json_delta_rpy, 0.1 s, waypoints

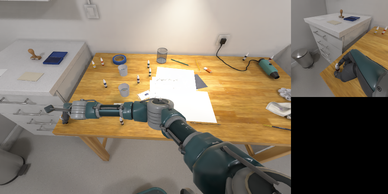R 571 282 38, -7 60 -80, 99 11 0, 8, tips 15 29 125, 16 61 126, 6 43 74, -10 40 66, -21 39 60. Base. Head -17 50. Camera 128 -23 615, 61 -19 -77, -29 -96 0

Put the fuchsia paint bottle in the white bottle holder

{"arm": {"position": {"x": -0.2, "y": -0.1, "z": 0.2}, "rotation": {"roll": -0.3, "pitch": 0.5, "yaw": -0.1}, "grip": 0.01, "thumb": {"thumb_x": 0.0, "thumb_y": 5.0, "thumb_z": 0.0}, "index": {"index_x": 1.0, "index_y": -7.0, "index_z": 0.0}, "middle": {"middle_x": -0.1, "middle_y": 0.2, "middle_z": 0.9}, "ring": {"ring_x": -0.8, "ring_y": 0.0, "ring_z": 0.1}, "little": {"little_x": 0.4, "little_y": 0.2, "little_z": 0.1}}, "base": {"forward": -0.3, "left": -0.5, "turn_left": 0.0}, "head": {"pan": 0.6, "tilt": 0.1}}
